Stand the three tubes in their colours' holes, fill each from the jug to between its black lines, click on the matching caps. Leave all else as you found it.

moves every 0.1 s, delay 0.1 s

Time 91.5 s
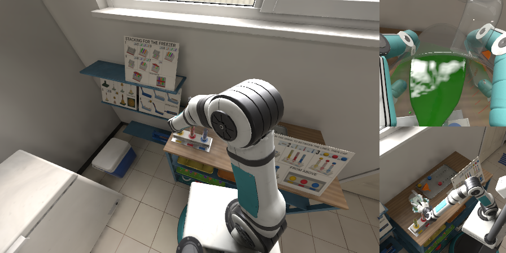C552 R516644390551543574550555433107t500441646i555482646m536548647r461552647l442481646e523541288

R500497498
hold
R501498498501500499500
hold
R501498499501500500500
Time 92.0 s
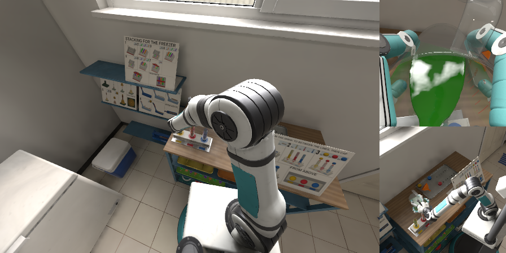C552 R515643390552542574550556434107t500441646i555482646m536548647r461552647l442481646e522541288

hold
hold
R500498498
R500498498501500499500
hold
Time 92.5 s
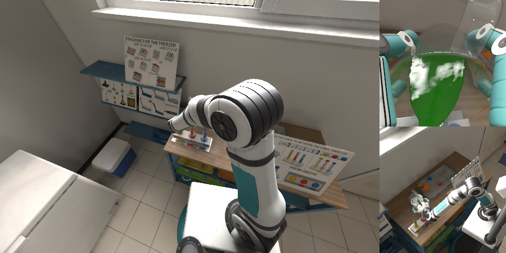C552 R515643390552542575550556434107t500441646i555482646m536548647r461552647l442481646e522541288

hold
R501497498501500500500
hold
hold
R501498499501500499500
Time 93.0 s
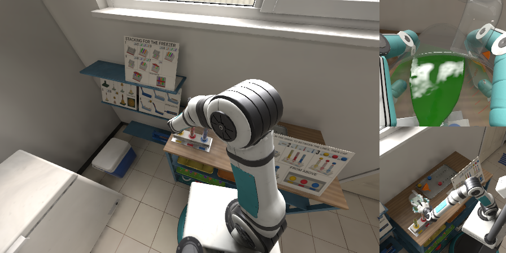C552 R515643390552541575550556434107t500441646i555482646m536548647r461552647l442481646e522541288

hold
hold
R500498498501500500500
hold
hold
